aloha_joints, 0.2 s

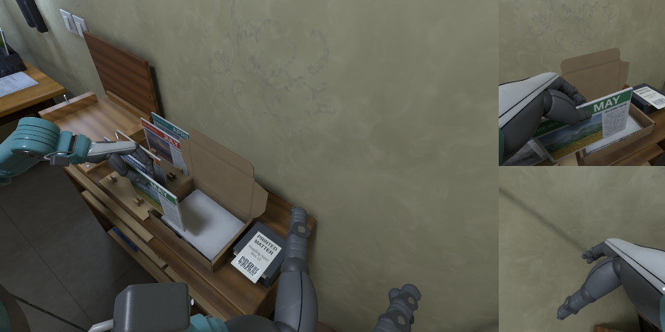R joints 50 7 17 138 -6 -107 92, 498 -372 476, 96 26 -10, 23 -93 -28, 96, tips 15 -12 123, 21 106 124, 4 106 125. L joints 34 30 -35 130 23 -78 72, 476 77 212, 19 -55 -81, -98 -14 -14, 0, tips 16 -41 124, 21 -56 125, 5 -55 125. Torso joints 362. Base. Camera 350 -372 700, 51 47 -72, 72 -70 6
[0.592, 0.518, -0.619, 2.262, 0.393, -1.370, 1.253, 0.00, 0.016, -0.041, 0.124, 0.021, -0.056, 0.125, 0.005, -0.055, 0.125, 0.881, 0.128, 0.290, 2.407, -0.108, -1.869, 1.613, 1.00, 0.015, -0.012, 0.123, 0.021, 0.106, 0.124, 0.004, 0.106, 0.125, 0.362, 0.000, 0.000, 0.000]

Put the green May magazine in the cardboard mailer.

[0.619, 0.397, -0.713, 2.193, 0.227, -1.353, 1.267, 0.00, 0.017, -0.059, 0.117, 0.020, -0.045, 0.121, 0.004, -0.049, 0.123, 0.881, 0.128, 0.290, 2.408, -0.107, -1.869, 1.612, 1.00, 0.015, -0.012, 0.123, 0.021, 0.106, 0.124, 0.004, 0.106, 0.125, 0.362, 0.000, 0.000, 0.000]
